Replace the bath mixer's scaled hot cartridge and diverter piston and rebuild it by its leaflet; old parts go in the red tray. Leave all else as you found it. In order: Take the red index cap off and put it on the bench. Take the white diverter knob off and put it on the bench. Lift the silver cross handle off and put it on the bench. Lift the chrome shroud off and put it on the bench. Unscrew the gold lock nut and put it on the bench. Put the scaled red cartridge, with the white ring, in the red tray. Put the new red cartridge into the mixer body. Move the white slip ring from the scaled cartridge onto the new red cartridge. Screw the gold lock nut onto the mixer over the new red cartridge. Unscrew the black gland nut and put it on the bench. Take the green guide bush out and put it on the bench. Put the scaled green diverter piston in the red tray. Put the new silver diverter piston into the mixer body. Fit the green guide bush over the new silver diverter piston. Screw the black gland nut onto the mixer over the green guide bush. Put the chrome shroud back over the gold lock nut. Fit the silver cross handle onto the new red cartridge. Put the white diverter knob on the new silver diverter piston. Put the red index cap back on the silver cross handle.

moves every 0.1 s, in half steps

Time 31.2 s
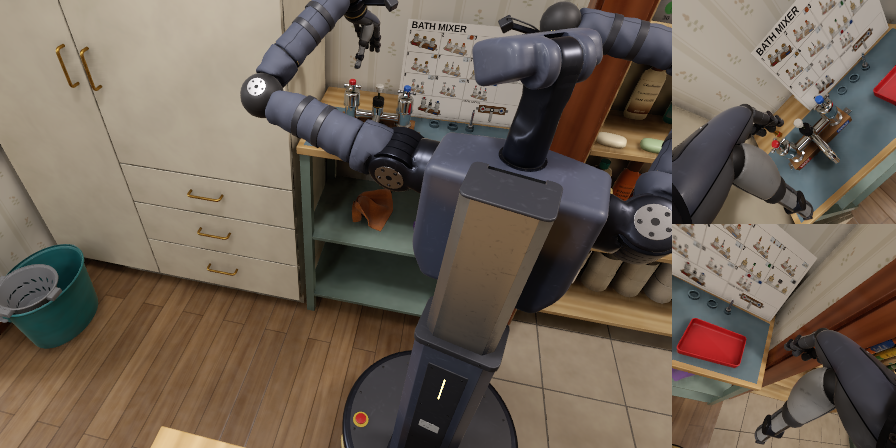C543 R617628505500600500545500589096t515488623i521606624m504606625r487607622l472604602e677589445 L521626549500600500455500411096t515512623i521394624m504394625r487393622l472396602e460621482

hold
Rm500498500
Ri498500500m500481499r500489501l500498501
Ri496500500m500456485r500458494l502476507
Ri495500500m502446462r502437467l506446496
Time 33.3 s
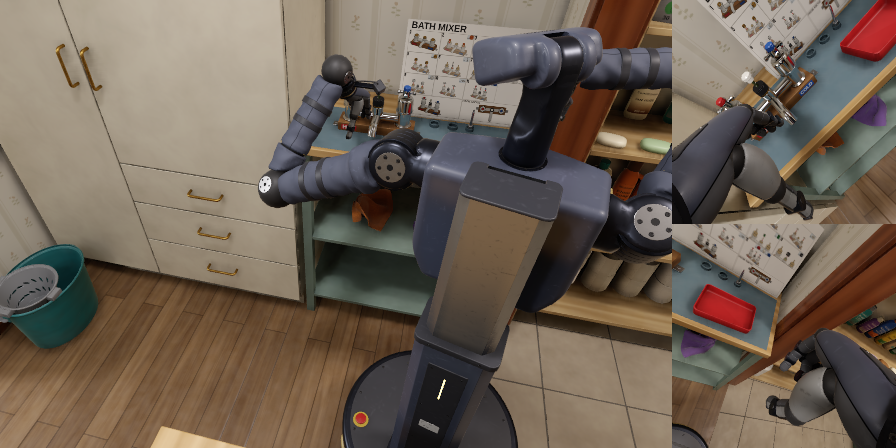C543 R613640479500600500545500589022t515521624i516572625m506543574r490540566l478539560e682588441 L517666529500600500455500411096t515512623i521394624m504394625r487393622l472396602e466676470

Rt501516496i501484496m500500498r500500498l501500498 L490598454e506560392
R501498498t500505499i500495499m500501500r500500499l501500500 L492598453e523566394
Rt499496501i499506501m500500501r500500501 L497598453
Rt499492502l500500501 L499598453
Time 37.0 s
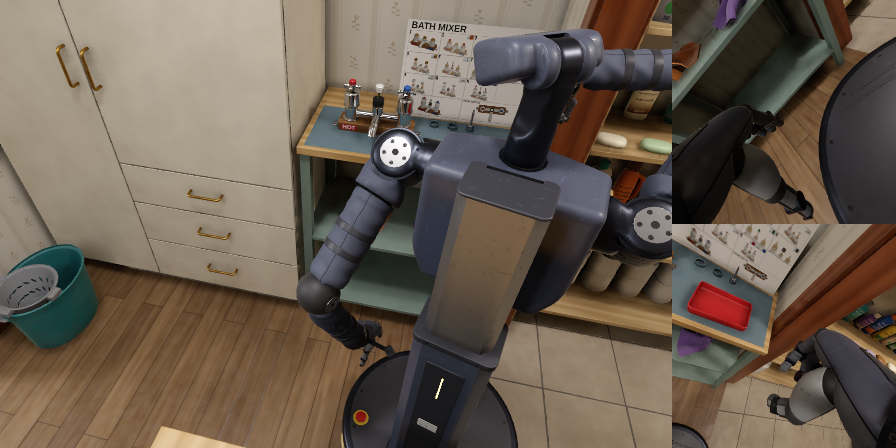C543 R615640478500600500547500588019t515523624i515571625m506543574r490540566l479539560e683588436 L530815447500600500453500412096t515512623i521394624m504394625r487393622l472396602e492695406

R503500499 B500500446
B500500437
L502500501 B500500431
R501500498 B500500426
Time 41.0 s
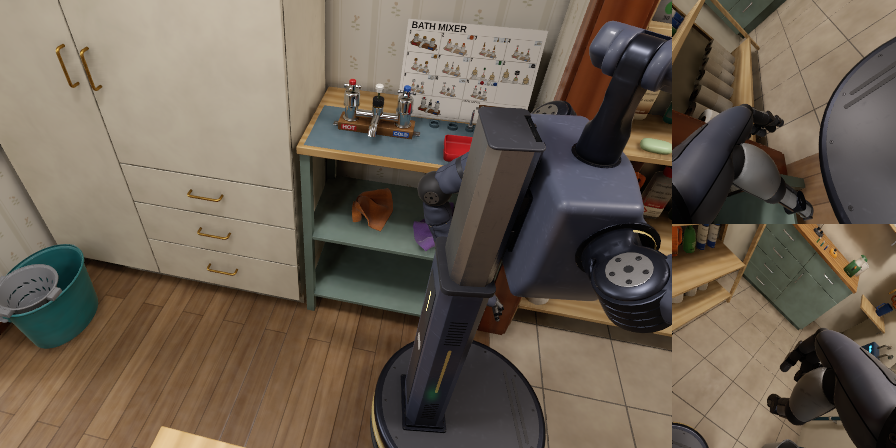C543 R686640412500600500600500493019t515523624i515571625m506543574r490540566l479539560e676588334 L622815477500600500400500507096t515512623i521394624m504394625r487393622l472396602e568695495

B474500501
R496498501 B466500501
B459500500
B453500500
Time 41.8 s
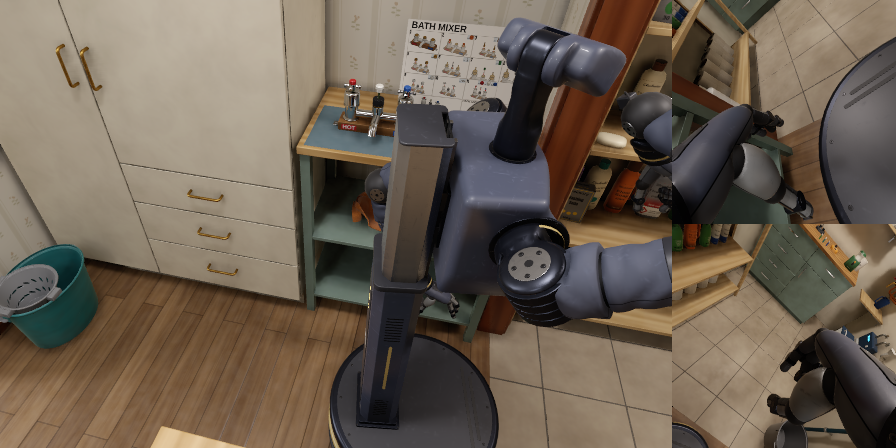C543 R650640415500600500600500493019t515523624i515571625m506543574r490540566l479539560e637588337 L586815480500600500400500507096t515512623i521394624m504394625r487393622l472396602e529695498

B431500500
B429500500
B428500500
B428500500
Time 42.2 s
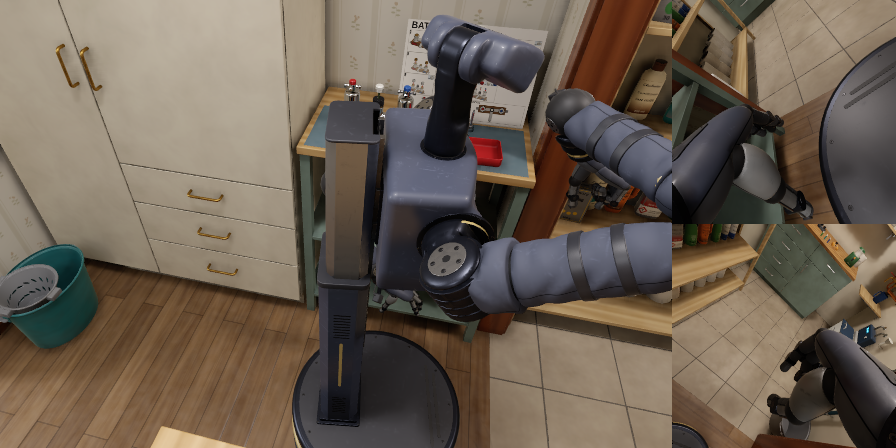C543 R616640417500600500600500493019t515523624i515571625m506543574r490540566l479539560e607588339 L552815482500600500400500507096t515512623i521394624m504394625r487393622l472396602e499695500

B429500500
B430500500
B433500500
B437500500
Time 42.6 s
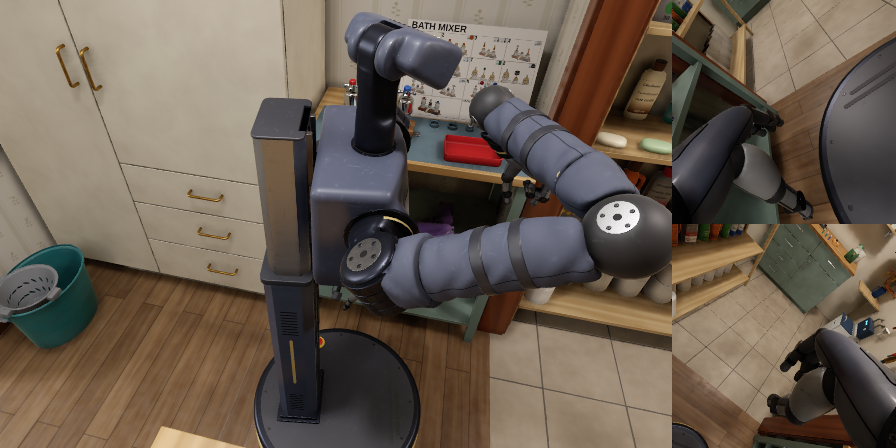C543 R589640419500600500600500493019t515523624i515571625m506543574r490540566l479539560e577588342 L526815484500600500400500507096t515512623i521394624m504394625r487393622l472396602e469695502

B441500500
B446500500
B452500500
B459500500
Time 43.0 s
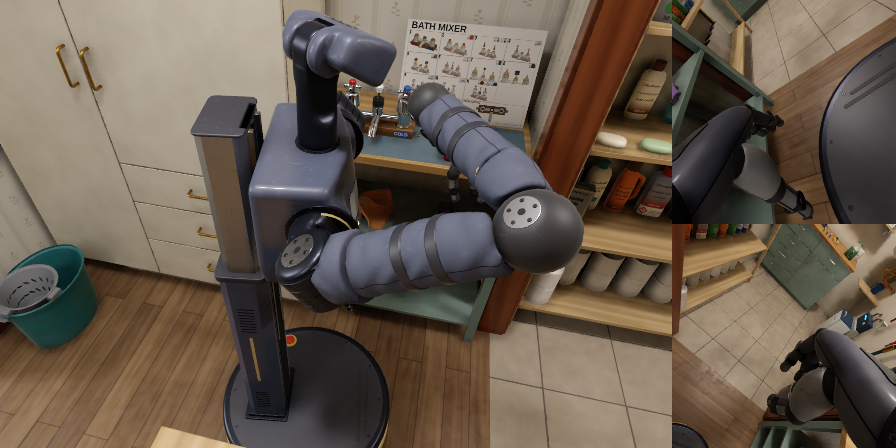C543 R562640421500600500600500493019t515523624i515571625m506543574r490540566l479539560e554588343 L499815486500600500400500507096t515512623i521394624m504394625r487393622l472396602e445695504

B466500500
B473500500
B480500500
B488500500
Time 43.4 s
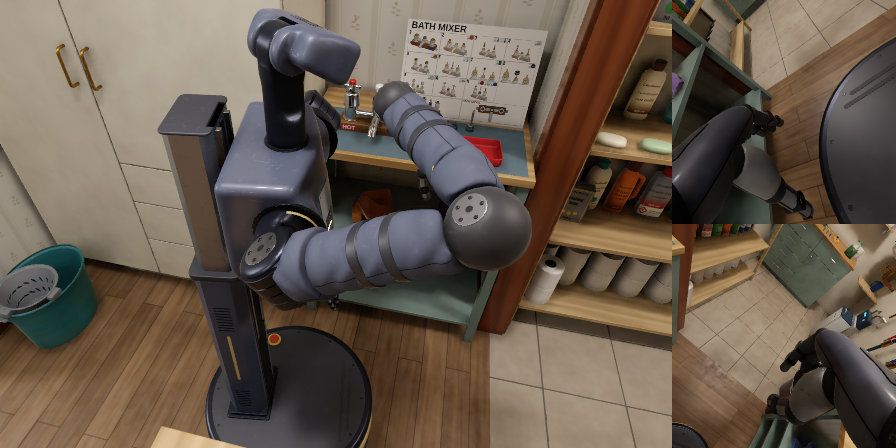C543 R550640421500600500600500493019t515523624i515571625m506543574r490540566l479539560e541588344 L487815487500600500400500507096t515512623i521394624m504394625r487393622l472396602e433695504

hold
B500500506
B501500514
B501500525
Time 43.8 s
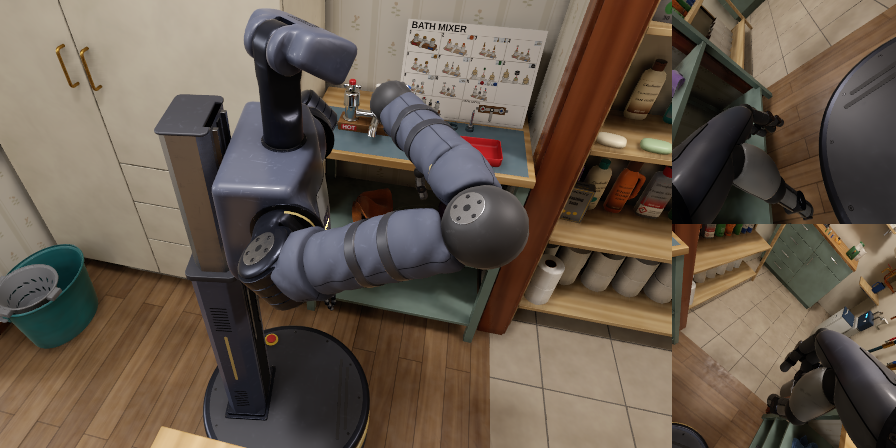C543 R549640423500600500600500495019t515523624i515571625m506543574r490540566l479539560e542588346 L484815487500600500400500505096t515512623i521394624m504394625r487393622l472396602e431695504

B500500534
B500500542
R499500502 B500500549
B500500557
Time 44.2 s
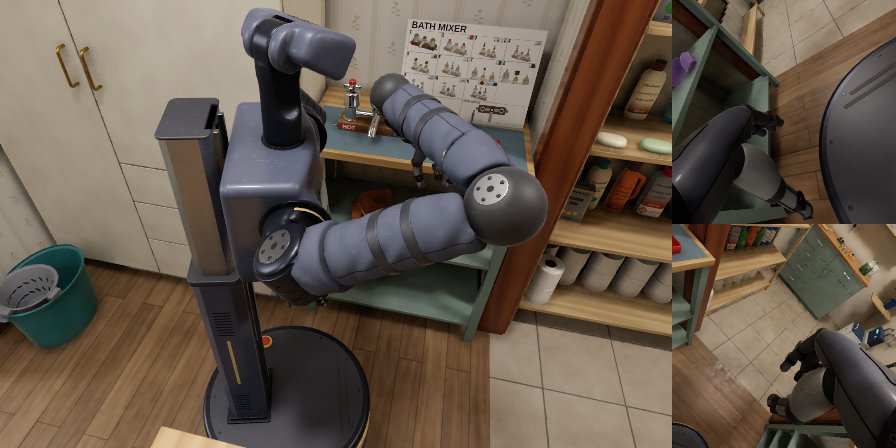C543 R549640433500600500600500507019t515523624i515571625m506543574r490540566l479539560e551588355 L477815489500600500400500493096t515512623i521394624m504394625r487393622l472396602e422695499

B500500564
B500500569
R499500502 B500500573
B500500577
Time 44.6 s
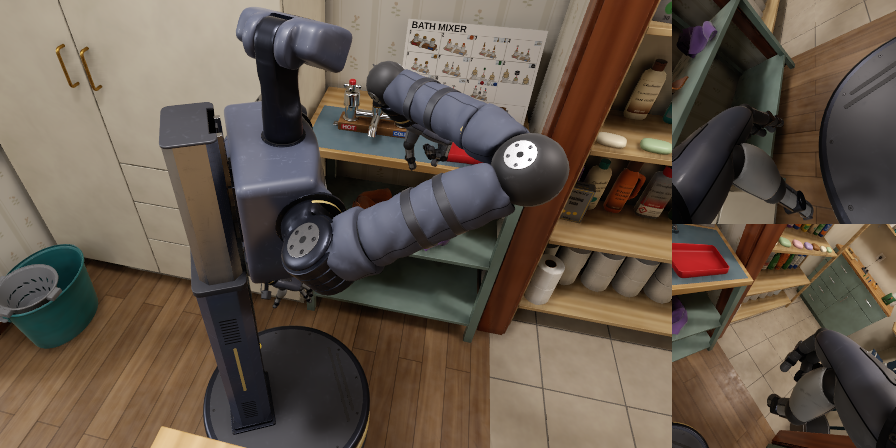C543 R546640451500600500596500527019t515523624i515571625m506543574r490540566l479539560e564588375 L464815491500600500404500473096t515512623i521394624m504394625r487393622l472396602e408695489

B500500580
L498500499 B500500582
B500500583
B500500582
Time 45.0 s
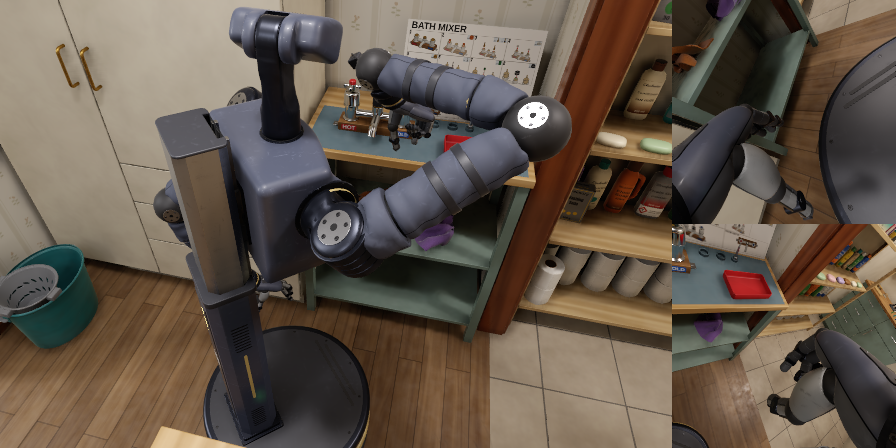C543 R538640470500600500587500549019t515523624i515571625m506543574r490540566l479539560e574588401 L449815489500600500413500451096t515512623i521394624m504394625r487393622l472396602e395695474

B500500581
B500500578
B500500575
B500500570
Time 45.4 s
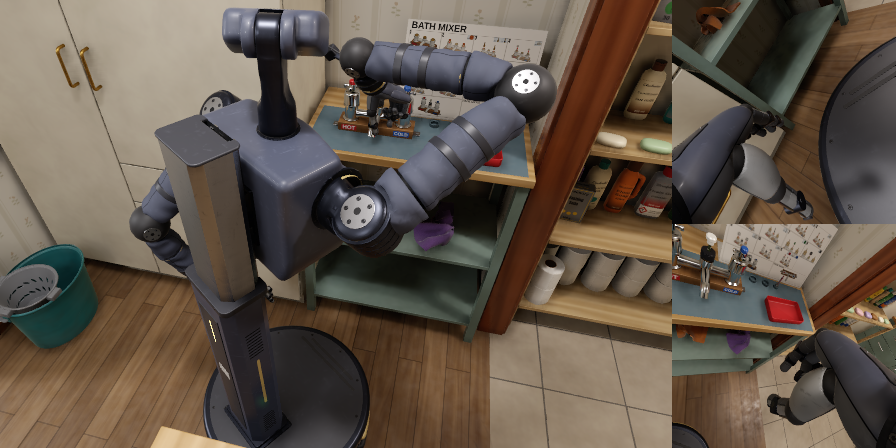C543 R526640486500600500573500568019t515523624i515571625m506543574r490540566l479539560e577588427 L435815483500600500427500432096t515512623i521394624m504394625r487393622l472396602e386695457

B500500565
B500500558
B500500551
L502500501 B500500543
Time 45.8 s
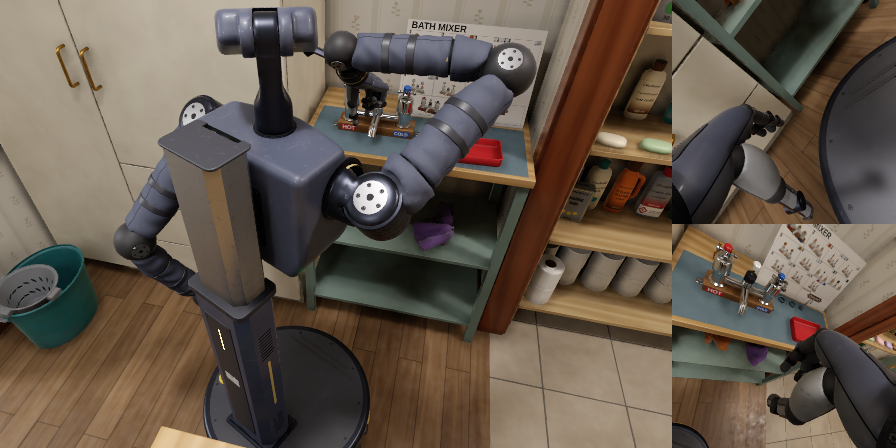C543 R516640495500600500561500579019t515523624i515571625m506543574r490540566l479539560e575588447 L427815478500600500439500421096t515512623i521394624m504394625r487393622l472396602e382695442

B500500535
R503500499 B500500526
B500500517
B500500508
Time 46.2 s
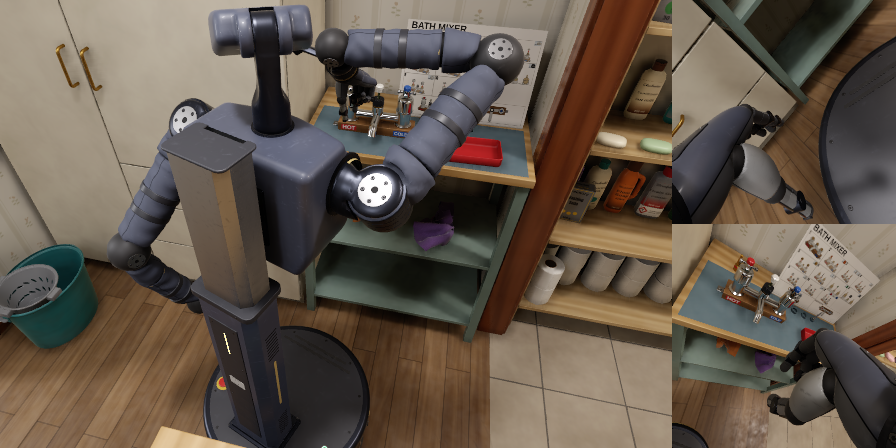C543 R509640500500600500553500585019t515523624i515571625m506543574r490540566l479539560e574588456 L422815474500600500447500415096t515512623i521394624m504394625r487393622l472396602e381695435

B503500508
B508500520
B515501537
L499500502 B521501551
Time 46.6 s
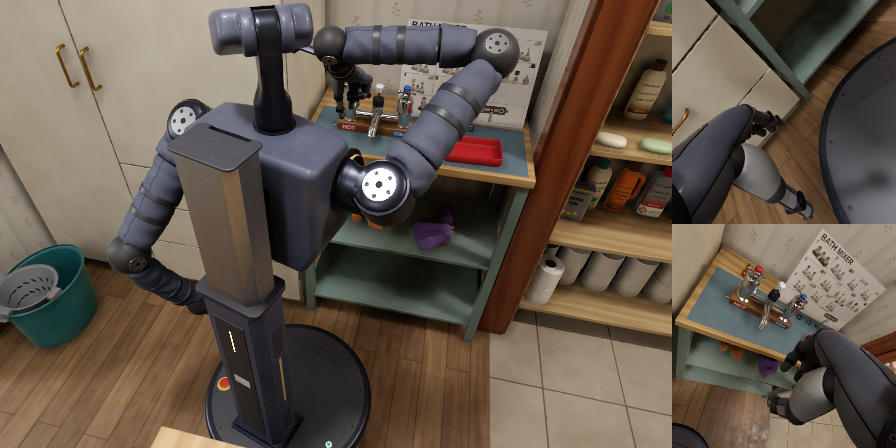C543 R506640505500600500547500588019t515523624i515571625m506543574r490540566l479539560e573588466 L421815474500600500453500412096t515512623i521394624m504394625r487393622l472396602e383695433

B525501561
B527502567
R498500499 B528502569
B527502564
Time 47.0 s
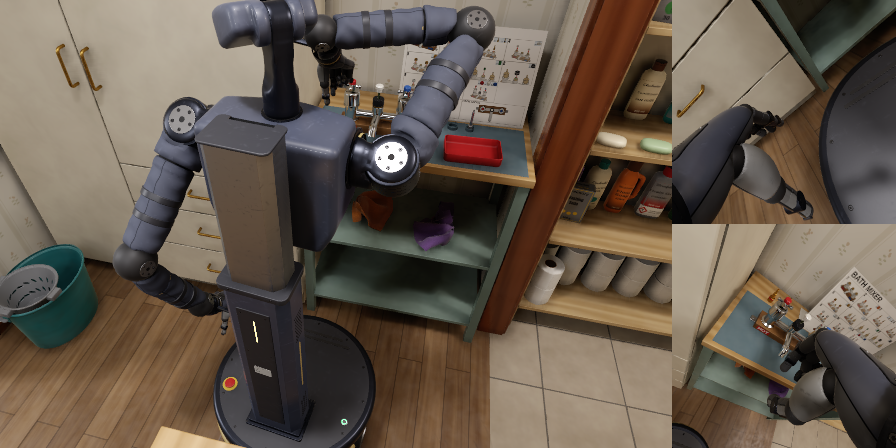C543 R497640520500600500532500595019t515523624i515571625m506543574r490540566l479539560e569588496 L418815475500600500468500405096t515512623i521394624m504394625r487393622l472396602e388695427

B523501555
B518501543
B512501528
B505500513
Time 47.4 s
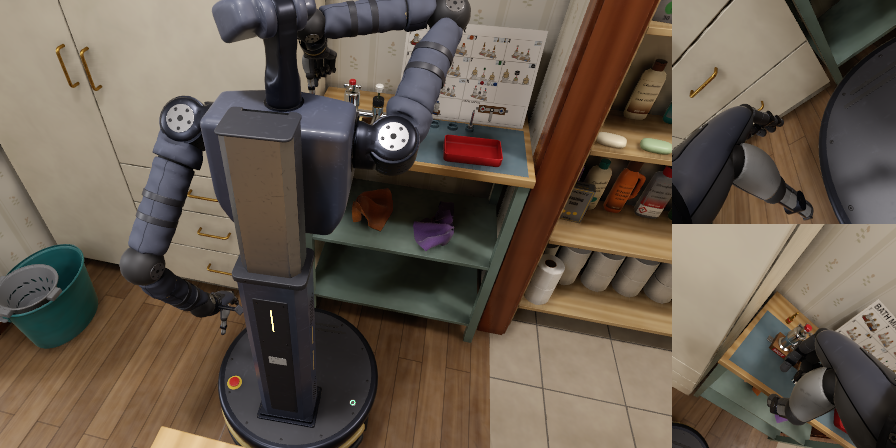C543 R486640533500600500516500599019t515523624i515571625m506543574r490540566l479539560e562588517 L415815476500600500484500401096t515512623i521394624m504394625r487393622l472396602e393695424

R503498497
hold
hold
hold
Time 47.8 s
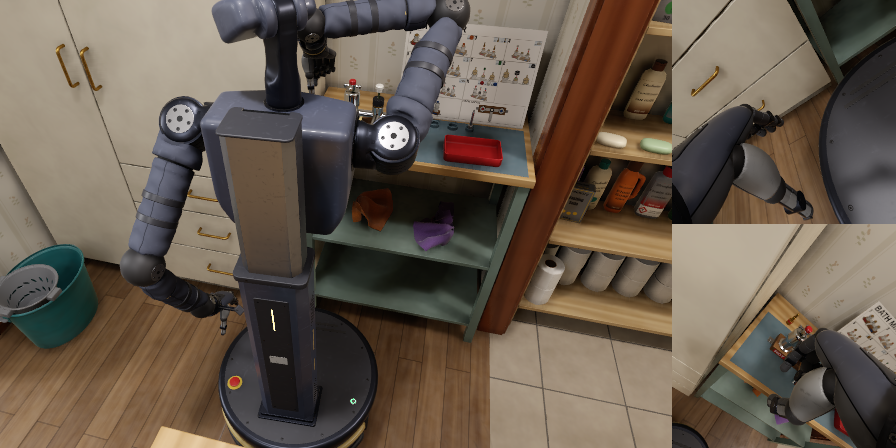C543 R486640533500600500516500599019t515523624i515571625m506543574r490540566l479539560e563588517 L415815476500600500484500401096t515512623i521394624m504394625r487393622l472396602e393695424

hold
hold
hold
R512500502500498500500
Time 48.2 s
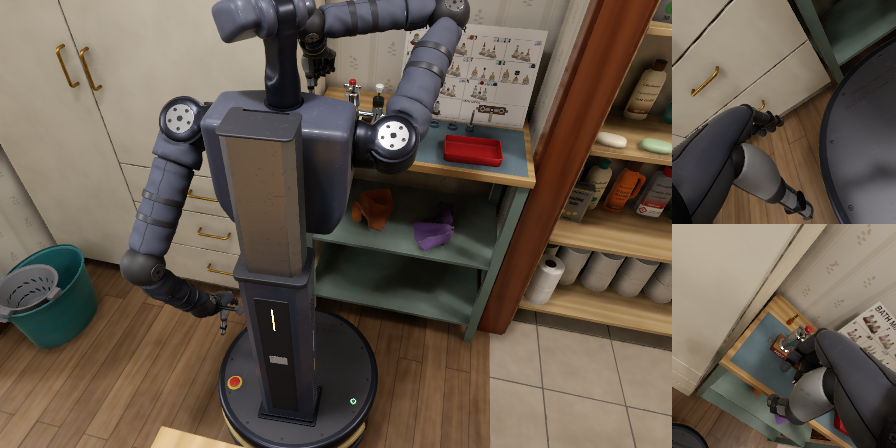C543 R486640533500600500516500599019t515523624i515571625m506543574r490540566l479539560e563589517 L415815476500600500484500401096t515512623i521394624m504394625r487393622l472396602e393695424

R530500504500494500500
R556500508500486500500
R579500509500482500500
R594500510500480500500
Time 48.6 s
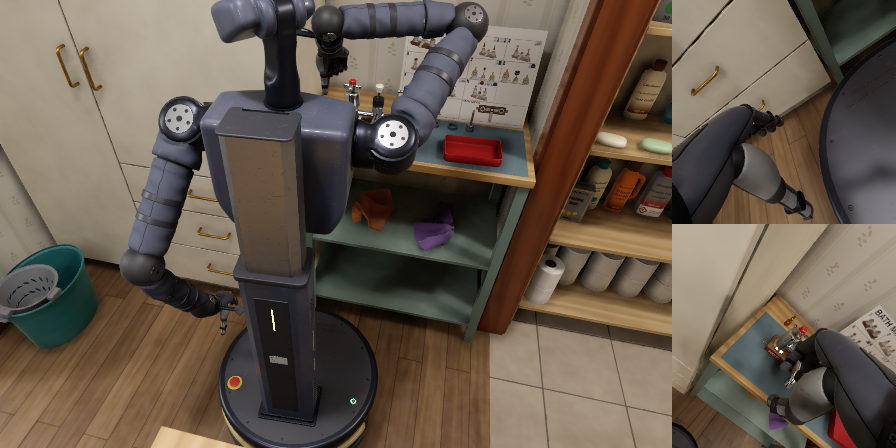C543 R497640535500600500507500600019t515523624i515571625m506543574r490540566l479539560e576595513 L415815476500600500484500401096t515512623i521394624m504394625r487393622l472396602e393695424

R597500511500478500500
R599500514500478500500
R599500514500478500500
R601500515500476500500e577564403
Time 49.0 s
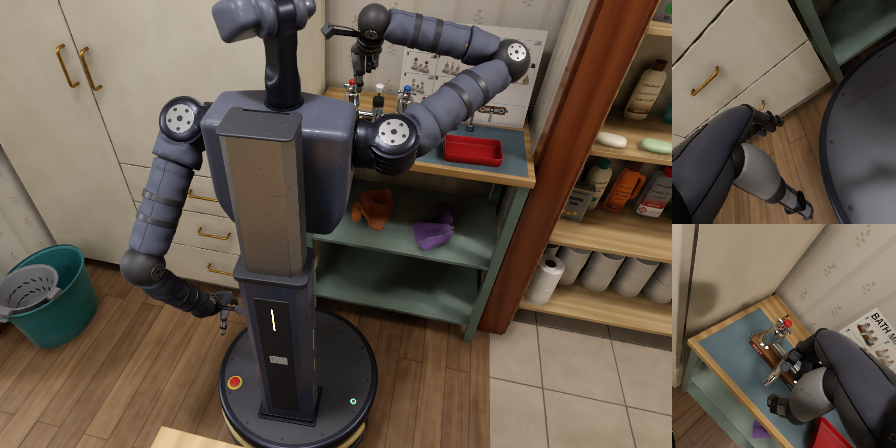C543 R516640538500600500493500600019t515523624i515571625m506543574r490540566l479539560e598610497 L415815476500600500484500401096t515512623i521394624m504394625r487393622l472396602e393695424

R601500513500476500500e561558400
R599500512501478498500
R599500514501478498500
R599500514500476500500
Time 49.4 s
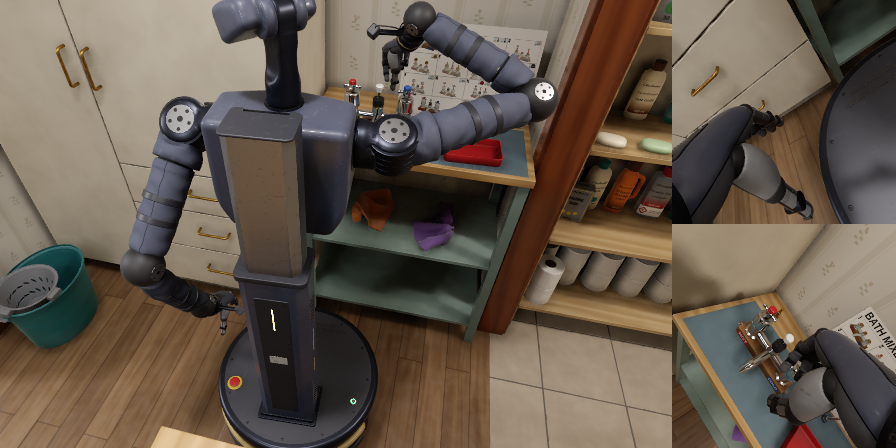C543 R540640541500600500474500597019t515523624i515571625m506543574r490540566l479539560e609622477 L415815476500600500484500401096t515512623i521394624m504394625r487393622l472396602e393695424

R599500514500476500500
R601500515500478500500
R599500514501478498500
R593500512501478498500
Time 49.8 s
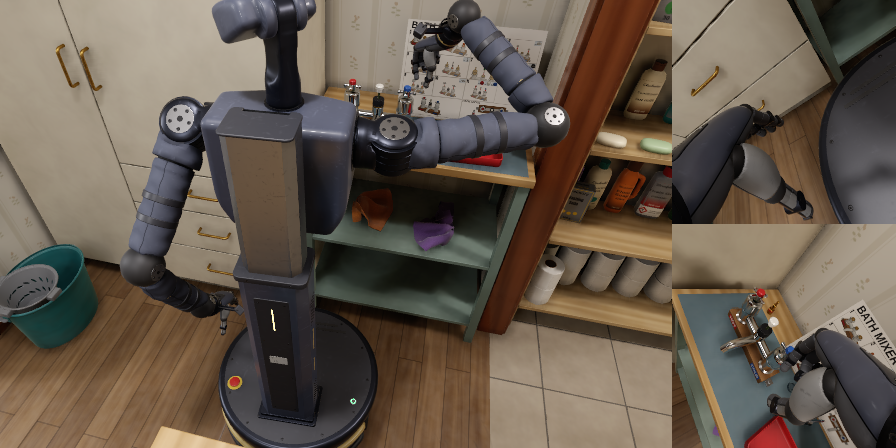C543 R561640545499600500458500591019t515523624i515571625m506543574r490540566l479539560e612628465 L415815476500600500484500401096t515512623i521394624m504394625r487393622l472396602e393695424

R585500511501480498500
R563500508500486500500
R538500506500490500500
R518500504
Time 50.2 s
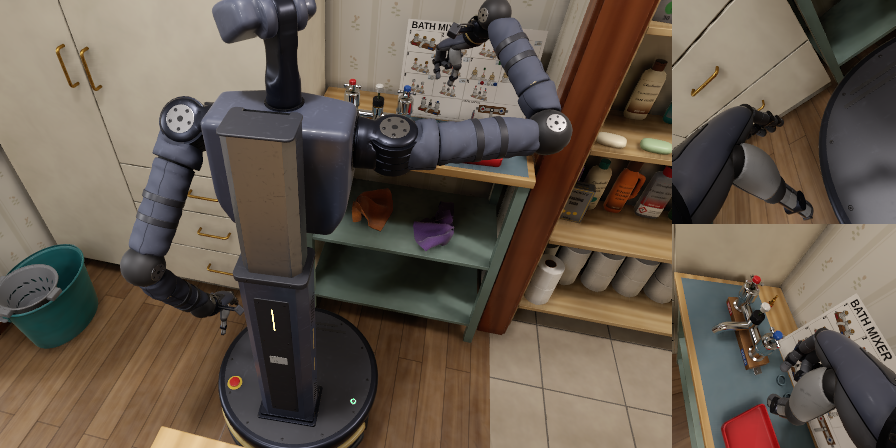C543 R575640547499600500448500585019t515523624i515571625m506543574r490540566l479539560e613630462 L415815476500600500484500401096t515512623i521394624m504394625r487393622l472396602e393695424

hold
hold
hold
R487502508
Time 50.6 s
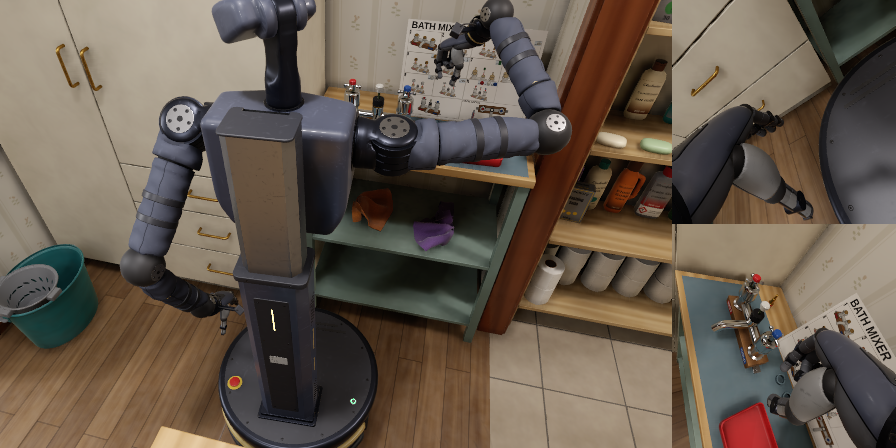C543 R576640547500600500448500585019t515523624i515571625m506543574r490540566l479539560e613630463 L415815476500600500484500401096t515512623i521394624m504394625r487393622l472396602e393695424

R470506520e498490518
R446510537
R424512551
R413518558
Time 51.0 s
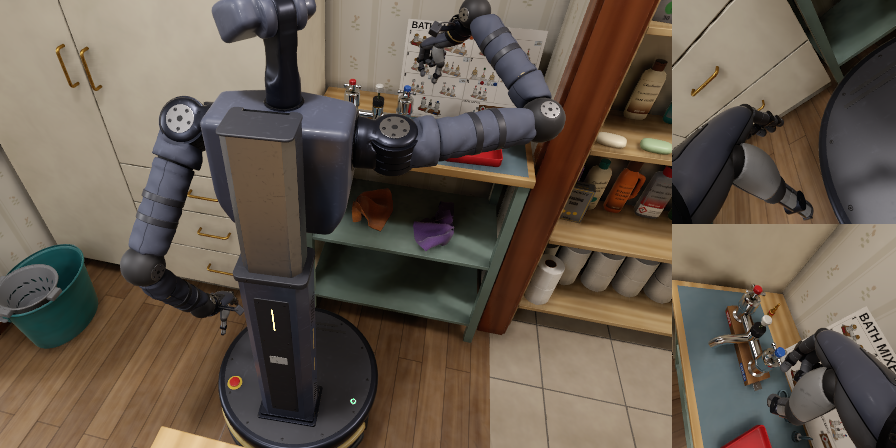C543 R563642555500600500448500585019t515523624i515571625m506543574r490540566l479539560e612628471 L415815476500600500484500401096t515512623i521394624m504394625r487393622l472396602e393695424

R410518561
R408516560e474482584
R408516560e471482581
R408516562e463484585
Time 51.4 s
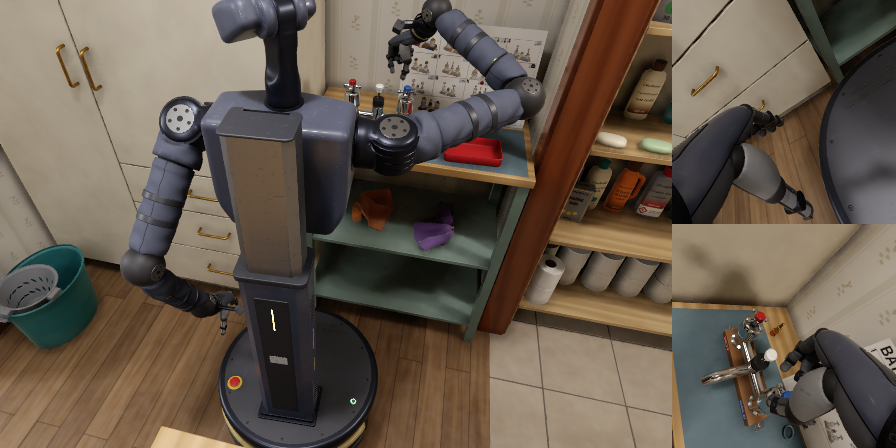C543 R545646567500600499448501585019t515523624i515571625m506543574r490540566l479539560e606624489 L415815476500600500484500401096t515512623i521394624m504394625r487393622l472396602e393695424

R408518562
R408518560
R410518561
R416518556
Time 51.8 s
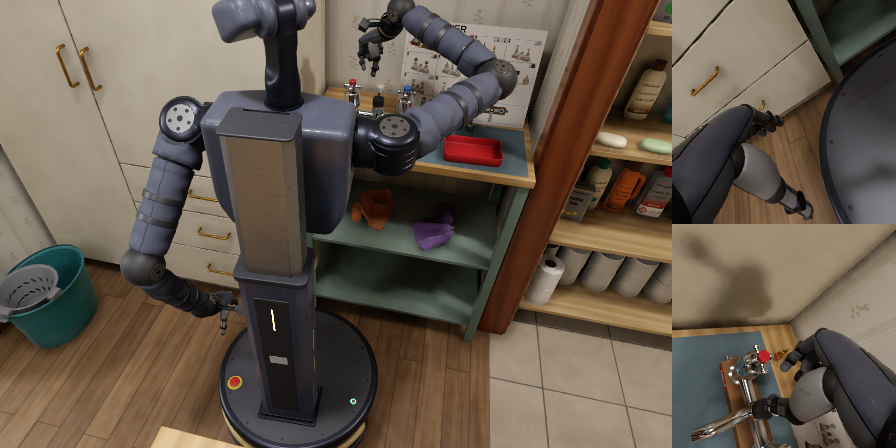C543 R523650581500600499448501585019t515523624i515571625m506543574r490540566l479539560e595622507 L415815476500600500484500401096t515512623i521394624m504394625r487393622l472396602e393695424

R427520549e448496561
R452524530e470502534
R478526514e489508513
R495518503e499506502
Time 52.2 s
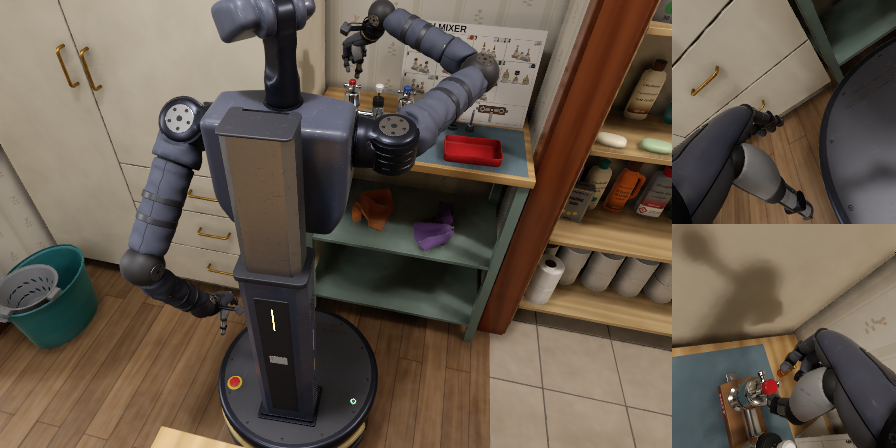C543 R514655587500600499448500585019t515523624i515571625m506543574r490540566l479539560e587623516 L415815476500600500484500401096t515512623i521394624m504394625r487393622l472396602e393695424

hold
hold
hold
hold
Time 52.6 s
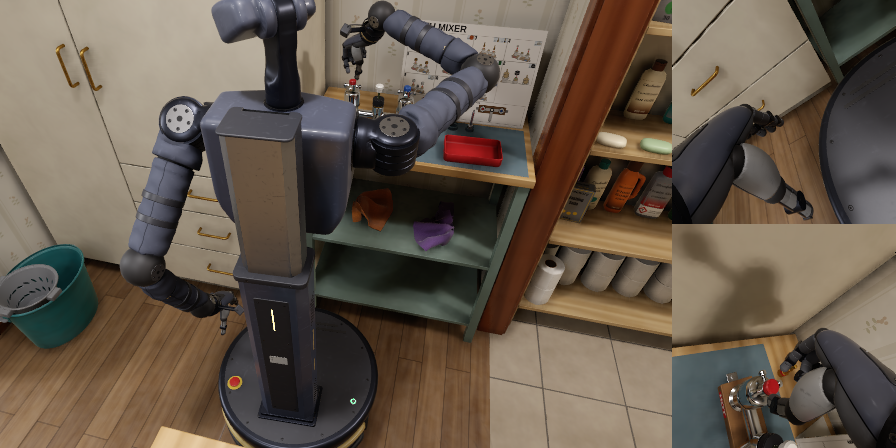C543 R514655587500600500448500585019t515523624i515571625m506543574r490540566l479539560e588623516 L415815476500600500484500401096t515512623i521394624m504394625r487393622l472396602e393695424

R504512501
R503524503
R501530503
R500528500
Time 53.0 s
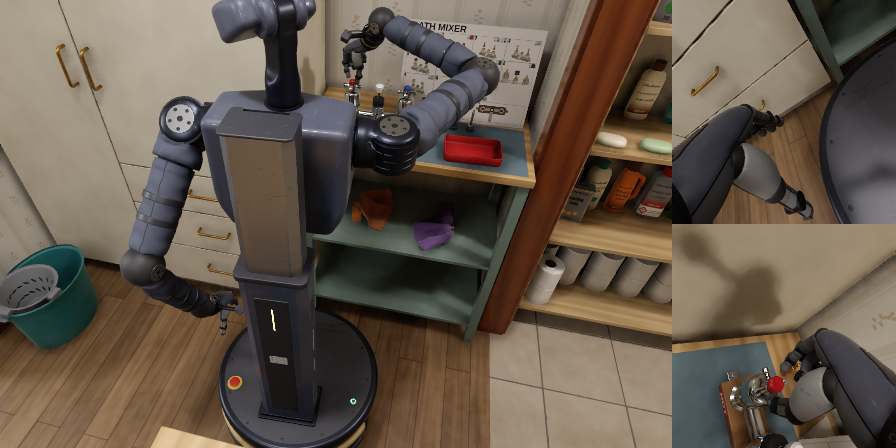C543 R514660587500600500448500585019t515523624i515571625m506543574r490540566l479539560e588625516 L415815476500600500484500401096t515512623i521394624m504394625r487393622l472396602e393695424

R500516500
hold
R500500500
hold
Rt500504500i500497500
Rt500505500
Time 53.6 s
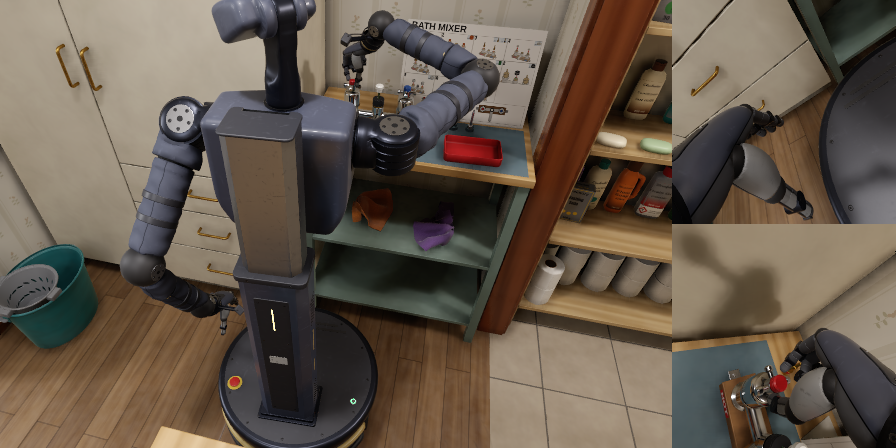C543 R514662587500600500448500585018t515524624i515570625m506543574r490540566l479539560e588626516 L415815476500600500484500401096t515512623i521394624m504394625r487393622l472396602e393695424

Rt500505500i500497500
Rt500504500i500496500
Rt500504500
Rt500499500i500496500
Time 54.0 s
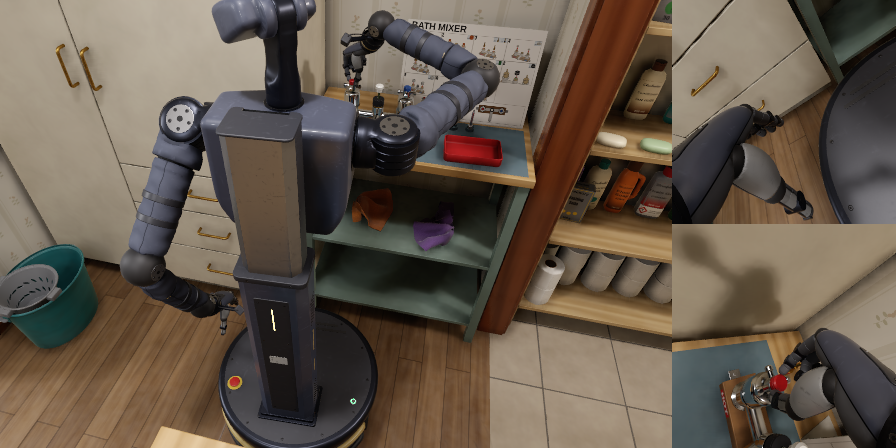C543 R514662587500600500448500585010t515528625i515565625m506543574r490540566l479539560e588626516 L415815476500600500484500401096t515512623i521394624m504394625r487393622l472396602e393695424

Ri500496500
Ri500496500
Ri500496500
Ri500496500
Rt501507499i501495499r500500499
Rt502518495i503484494m500500497r500500497l500500498
Rt503527490i505475488
Rt503528489i505474487m500500497r500500497l501500497
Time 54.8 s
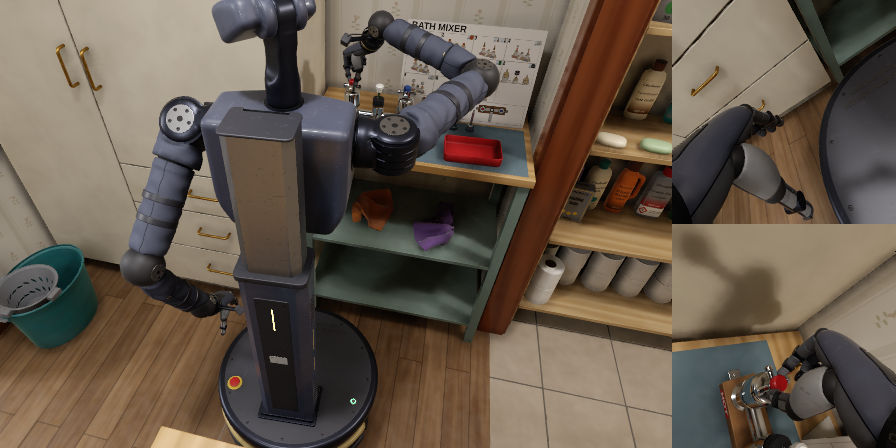C543 R514662587500600500448500585007t515530624i516560625m506543572r490540564l479539558e588626516 L415815476500600500484500401096t515512623i521394624m504394625r487393622l472396602e393695424

R500498500499500497500t503529489i505473488m500500497r500500497
R499496502490500492500m500500497r500500497l501501498
R499496504477500486500m500500497r500500497l500500498
R496498505472500484500m500500497r500500497l500500498
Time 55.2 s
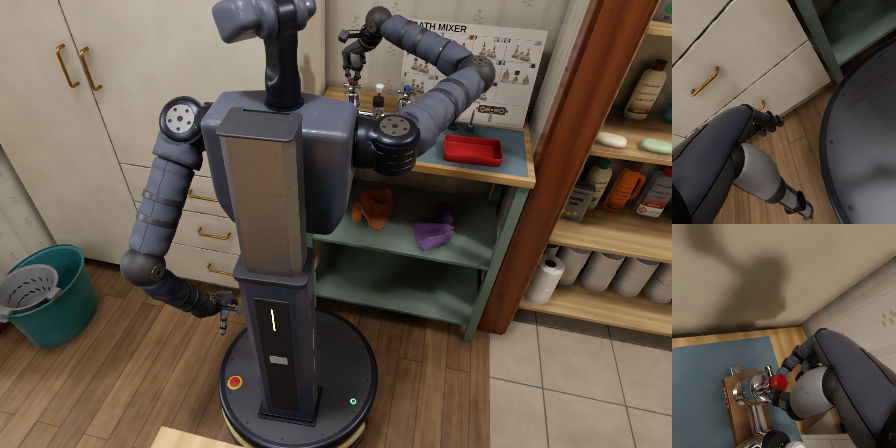C543 R514661587505600492448510585006t515531624i517560625m506544568r490540561l479540555e584624519 L415815476500600500484500401096t515512623i521394624m504394625r487393622l472396602e393695424

R496500505475500485500
R500500500495500496500i504473487m500500497r500501498l500501498
R503498497516500509500
R506498496528500516500
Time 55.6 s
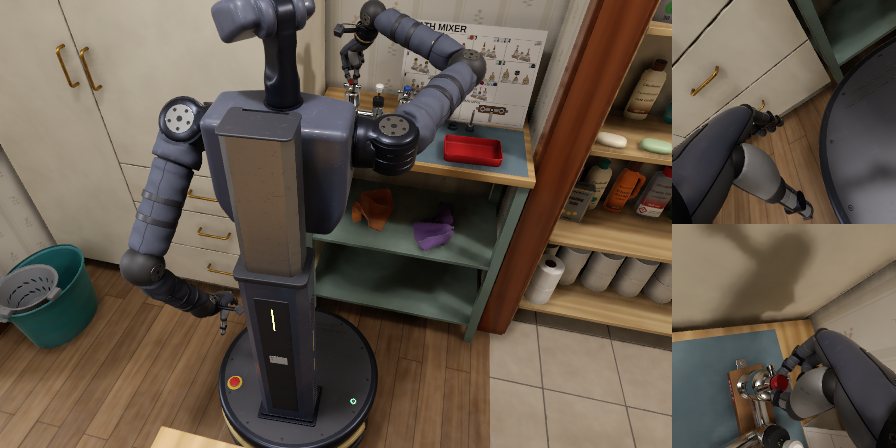C543 R514661587508599487448515584006t514531624i516560625m506544565r491540558l479541553e582623521 L415815476500600500484500401096t515512623i521394624m504394625r487393622l472396602e393695424

R504500495528500516500t505528489m500501498r499501499l500501498
R501500496518500510500
R501500498
Rr500501499
